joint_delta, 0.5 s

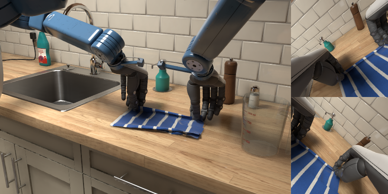R joints -60 120 27 115 34 -26 79, 691 -378 932, 6 1 -100, 97 23 6, 0, tips 22 61 175, 39 70 177, 5 71 178, -18 70 173, -39 73 155. L joints 79 8 -101 103 37 -91 106, 655 -149 932, 5 0 -100, -99 -10 -5, 0, tips 21 -57 177, 30 -76 179, 5 -72 179, -18 -70 173, -39 -73 155. Torso joints 450. Camera -228 -779 1347, 78 52 -33, 56 -83 0

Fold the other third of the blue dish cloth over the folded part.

R569523444513575513466500t504535483i489482492m502489494r500500500l500500500 L513503525516539484490501t505459481i498521490m501514493r500499500l500500500 T501
